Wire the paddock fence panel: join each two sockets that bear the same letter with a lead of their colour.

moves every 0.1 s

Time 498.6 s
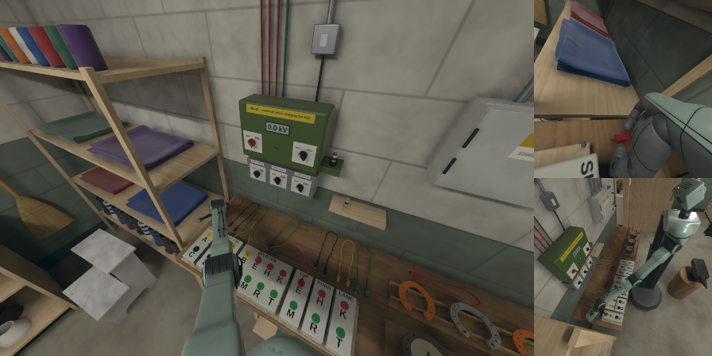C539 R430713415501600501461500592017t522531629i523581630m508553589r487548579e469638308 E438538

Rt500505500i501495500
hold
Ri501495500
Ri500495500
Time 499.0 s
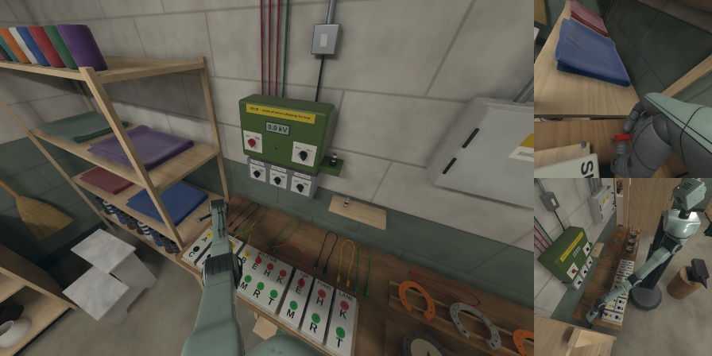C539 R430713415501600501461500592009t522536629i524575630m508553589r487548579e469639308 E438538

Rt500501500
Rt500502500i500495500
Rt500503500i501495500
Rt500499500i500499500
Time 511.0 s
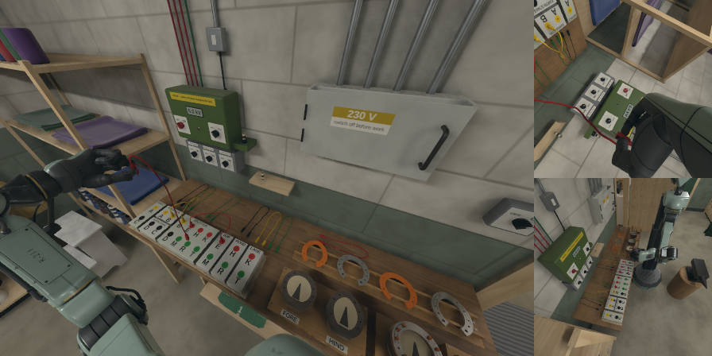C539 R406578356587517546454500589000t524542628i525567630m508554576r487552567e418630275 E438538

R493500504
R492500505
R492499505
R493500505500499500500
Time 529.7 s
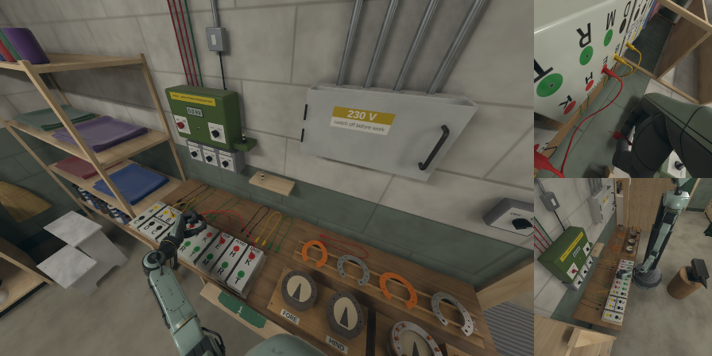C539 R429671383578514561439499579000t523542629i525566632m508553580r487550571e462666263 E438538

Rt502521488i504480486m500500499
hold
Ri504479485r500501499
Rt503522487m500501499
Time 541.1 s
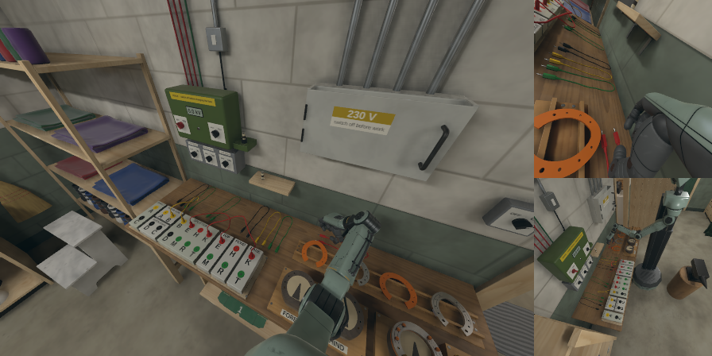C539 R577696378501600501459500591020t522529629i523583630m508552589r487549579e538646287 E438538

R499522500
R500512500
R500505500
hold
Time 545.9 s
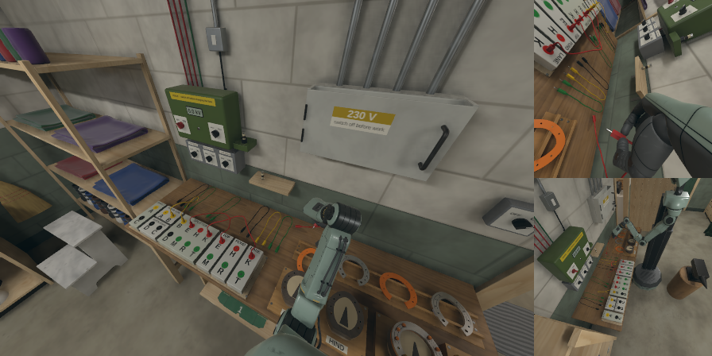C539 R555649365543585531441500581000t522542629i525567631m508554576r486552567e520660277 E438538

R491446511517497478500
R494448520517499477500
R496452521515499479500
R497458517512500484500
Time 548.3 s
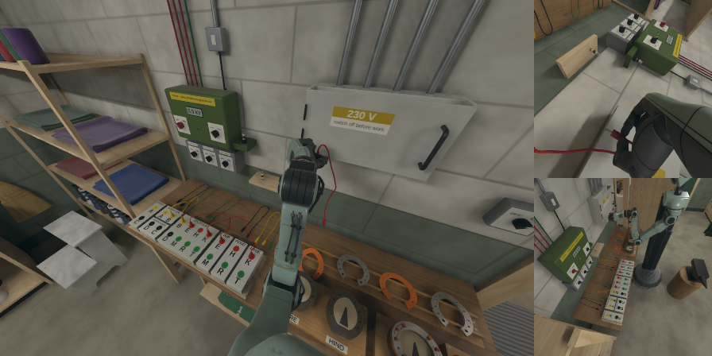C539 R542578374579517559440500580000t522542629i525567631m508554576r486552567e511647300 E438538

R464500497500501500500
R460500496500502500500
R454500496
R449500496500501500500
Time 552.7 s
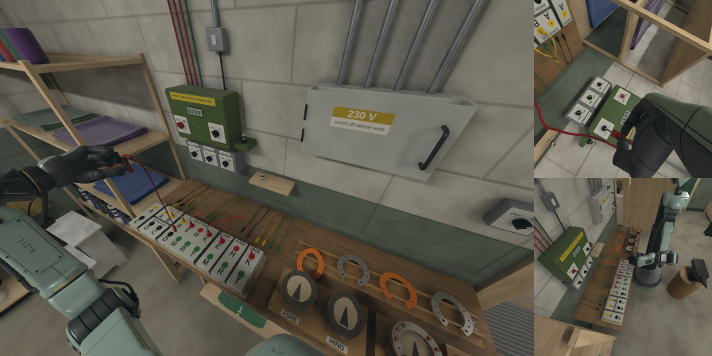C539 R397578361587517546453500588000t523542629i525567631m508554576r486552567e415624277 E438538

hold
hold
hold
hold
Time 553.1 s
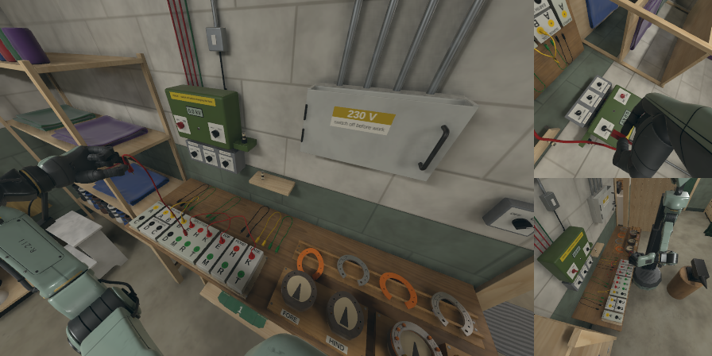C539 R397578361587517546453500588000t523543629i525567631m508554576r486552567e415624277 E438538

hold
hold
hold
hold
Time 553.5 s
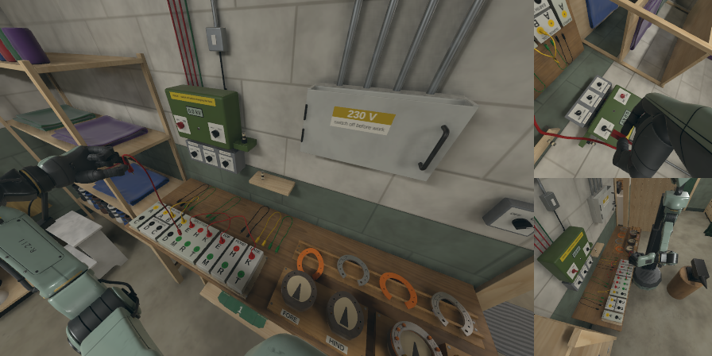C539 R397578361587517546453500588000t523543629i525567631m508554576r486552567e415624277 E438538

hold
hold
hold
hold
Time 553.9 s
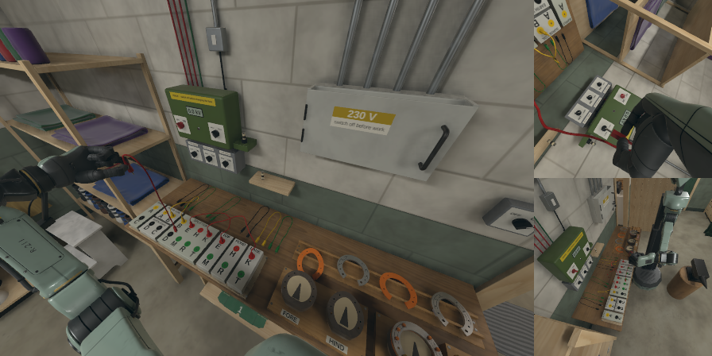C539 R397578361587517546453500588000t523543629i524567631m508554576r486552567e415624277 E438538

hold
hold
hold
hold
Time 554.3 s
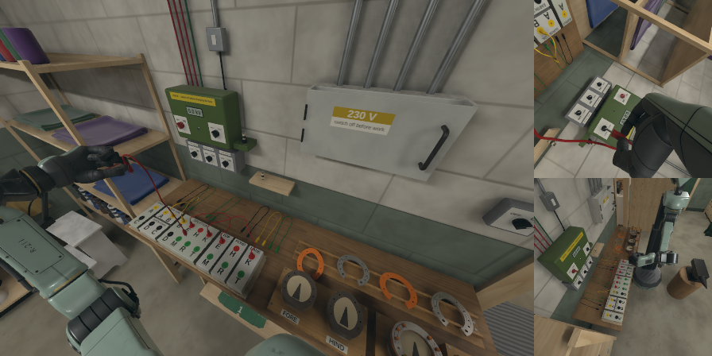C539 R397578361587517546453500588000t523543629i524567631m508554576r486552567e415624277 E438538

hold
hold
hold
hold
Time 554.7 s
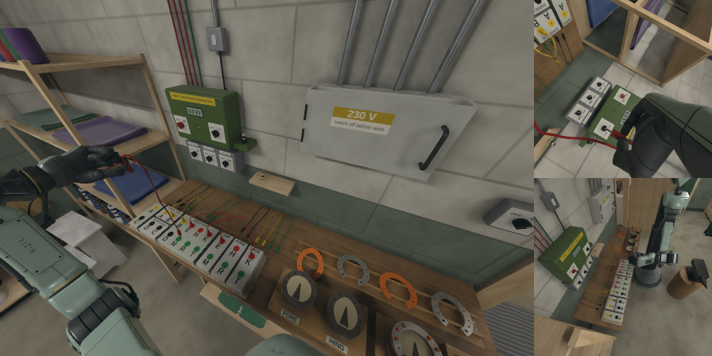C539 R397578361587517546453500588000t523543629i524567631m508554576r486552567e415624277 E438538

hold
hold
hold
hold
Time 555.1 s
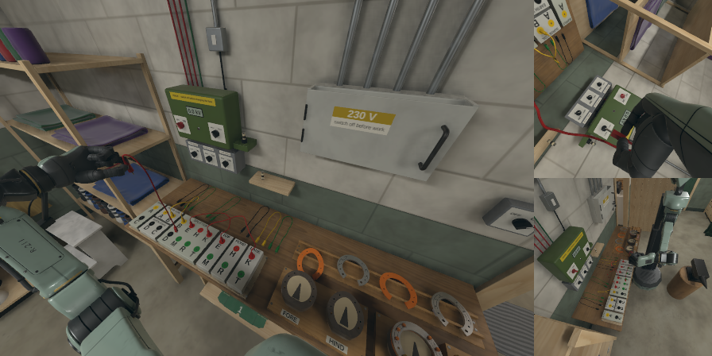C539 R397578361587517546453500588000t523543629i524567631m508554576r486552567e415624277 E438538

hold
R500504500
R500510500
R500519500
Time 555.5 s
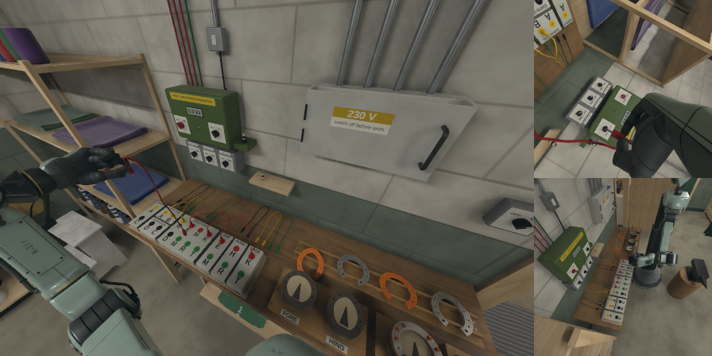C539 R397580361587517546453500588000t523543629i524567631m508554576r486552567e415626277 E438538

R500528500
R500535500
R500540500
R504540503
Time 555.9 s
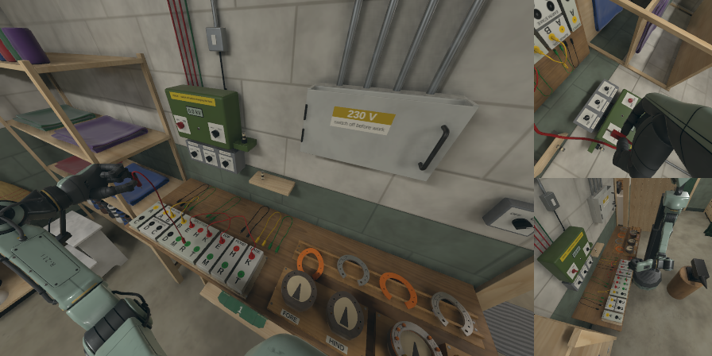C539 R397595361587517546453500588000t523543629i524567631m508554576r486552567e420634274 E438538

R510539507
R518535513
R524532518
R529531521
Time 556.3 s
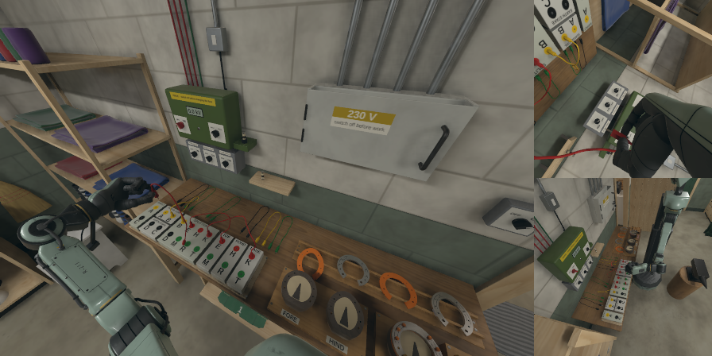C539 R405612366587517546453500588000t523543629i524567631m508554576r486552567e429643273 E438538

R531530522
R532529522t505526483i506475480
R533529520500499500500
R536530516500497500500
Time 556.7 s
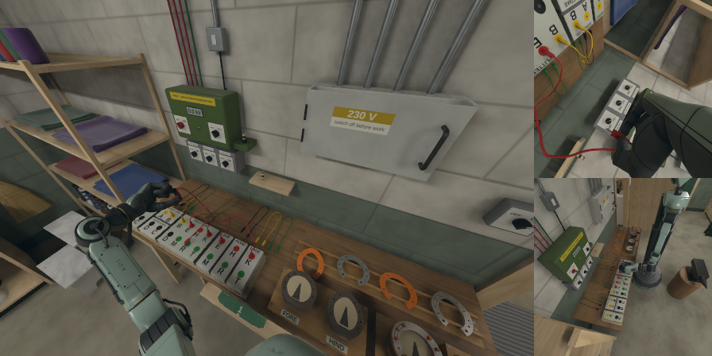C539 R419625376587517546453500588000t523543629i525567631m508554576r486552567e441652274 E438538

R538531512500495500500
R541533506501493500500
R542534502501491500500
R543534499501491499500
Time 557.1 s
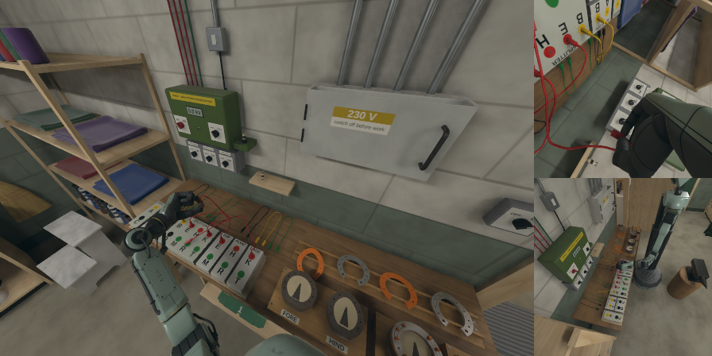C539 R436640380582517555444500583000t523543629i525567631m508554576r486552567e459664267 E438538

R543534497501491499500
R540534493501491499500
R536534487501492499500
R530534481501493500500
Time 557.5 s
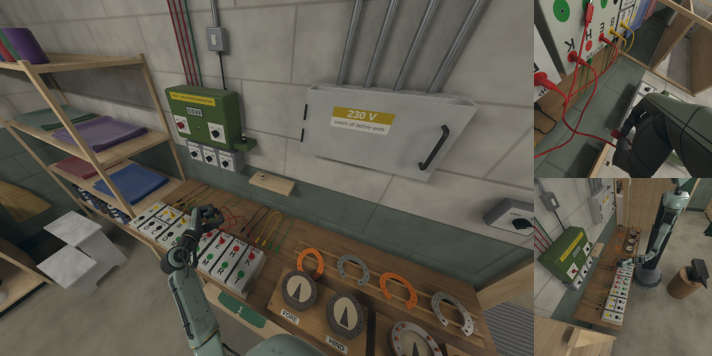C539 R454655377573515566433499574000t523543629i525567631m508554576r486552567e478673251 E438538

R526533477501494500500
R522529477500495499500
R517525480500496499500
R511517486
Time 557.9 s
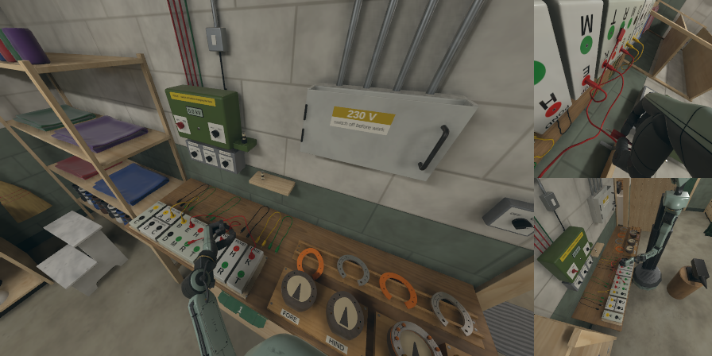C539 R463668368567514572427499568000t523543629i525567631m508554576r486552567e490675234 E438538

R508511491500499500500
R503505496500499500500
hold
R500500500
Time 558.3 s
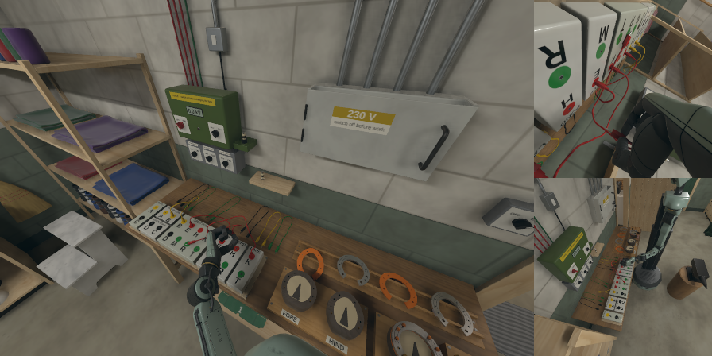C539 R466671365566514573426499567000t524543629i525567631m508554576r486552567e492675230 E438538

hold
hold
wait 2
R500506500499500500500
R500513500498500500500
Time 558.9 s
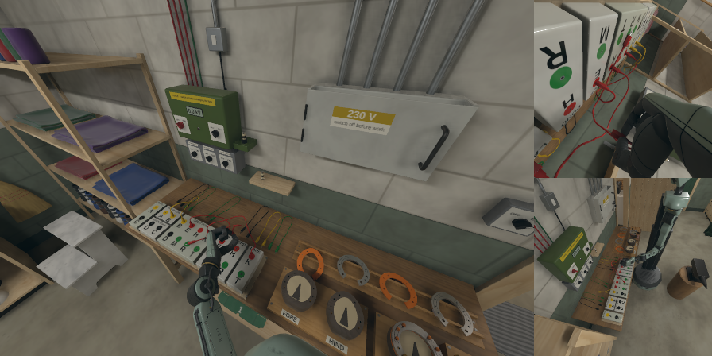C539 R466672365567515573426499567000t524543629i525567631m508554576r486552567e492675230 E438538

R500524500496500501500
R501532499494500502500
R501532499494500501500
R501528499495500501500
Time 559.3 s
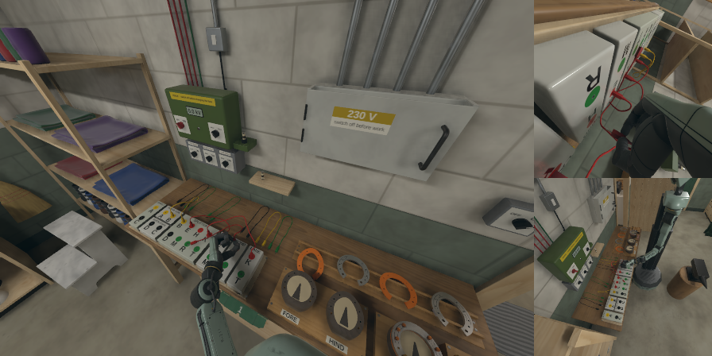C539 R466685365566521572426503567000t524543629i525567631m508554576r486552567e492675230 E438538

R500521500
R500514500
R500507500499499500500
R500504499
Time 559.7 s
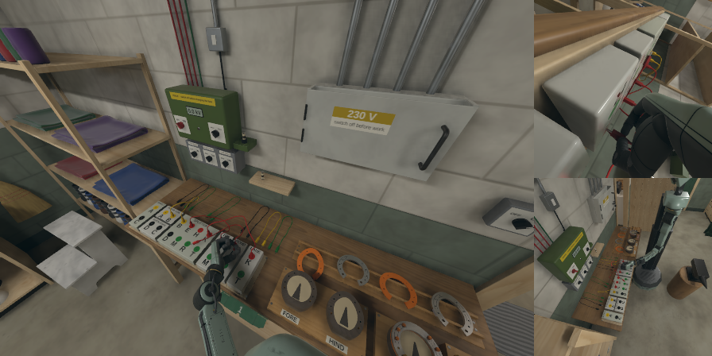C539 R466692365566523572426505567000t524542629i525567631m508554576r486552567e492675230 E438538

R500502500
hold
hold
hold
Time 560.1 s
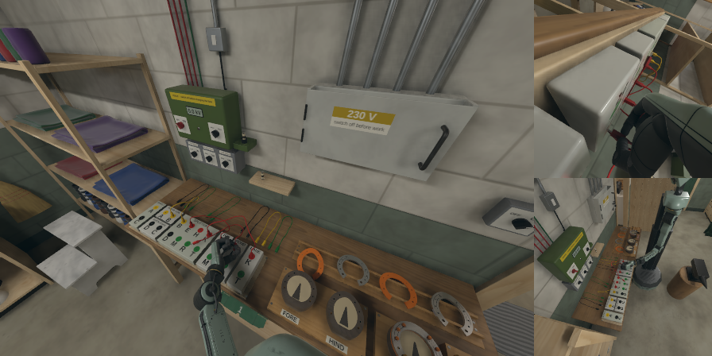C539 R466692365566523572425505567000t523542629i525567631m508554576r486552567e492675229 E438538

R500503500
R500504500
R500505500
R500505500
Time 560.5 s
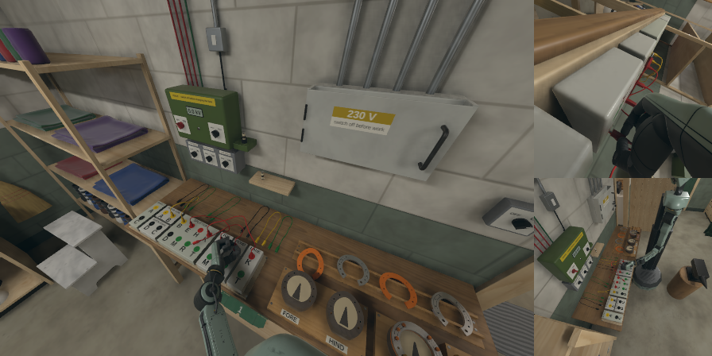C539 R466693365566523572426505567000t523542629i525567631m508554576r486552567e492675229 E438538

hold
hold
hold
R500502501t502515492i503484490
R500501500t500502499i500498499
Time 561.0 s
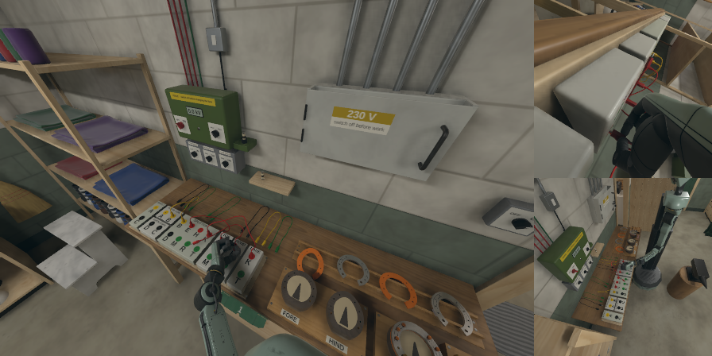C539 R466693365566523572425505566000t523542629i525567631m508554576r486552567e492675230 E438538

Rt500499500i499500500
Ri499501500
Rt501499500i500501500
R501499501501501500500t500499500i500502500
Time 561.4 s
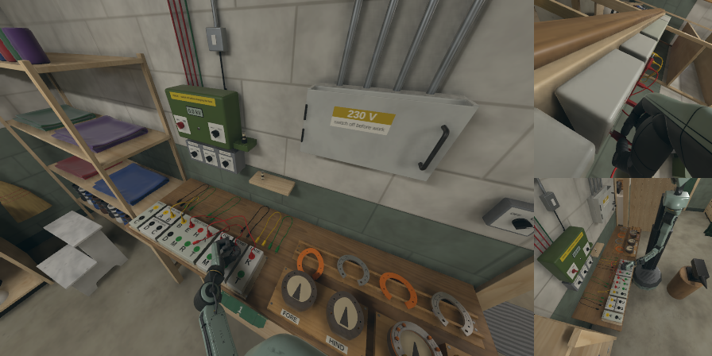C539 R466693365566523572426505567001t523541629i524568631m508554576r486552567e493675229 E438538

R501496500505501500500t500496500i500504500
R500493499508500499500t500495500i500504500
R499491499t500497500m500500501r500499501
R500491499502499500500t500501500i500501499m500499506r500498506
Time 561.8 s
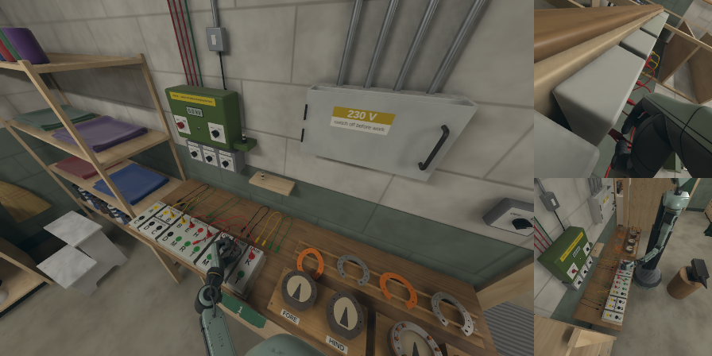C539 R466690365566518573426501567008t523537629i524572631m508554576r486551567e493675228 E438538

R500494500t499503500m500500507
R500498500500500500500m500500507r500499506
Rm500500507r500499506
Rm500499506r500499506
